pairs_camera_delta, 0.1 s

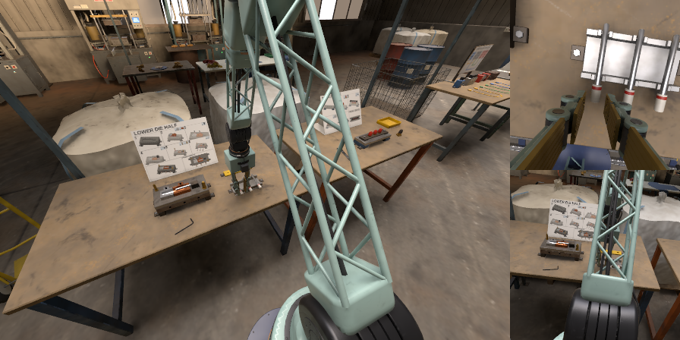R -69 99 946, -1 75 66, 90 -29 33, 31. Base. Camera 775, 0 -75 -67

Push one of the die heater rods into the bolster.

position x=+0 y=+0 z=+0 rotation rx=+0.0 ry=+0.1 rz=-0.1 | base forward=+0 left=+0 turn_left=+0.0
